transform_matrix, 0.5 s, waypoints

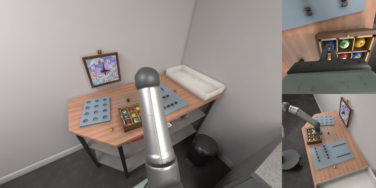R 580 -225 73, -2 -1 -100, -99 11 2, 9. Camera 8 109 704, 69 -37 -62, -47 -88 0
matrix: -0.111 -0.994 -0.016 0.580 -0.994 0.111 -0.005 -0.225 0.007 0.015 -1.000 0.073; gripper: 0.009

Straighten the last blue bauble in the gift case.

matrix: -0.112 -0.993 -0.019 0.579 -0.969 0.114 -0.221 -0.219 0.222 -0.007 -0.975 0.073; gripper: 0.007
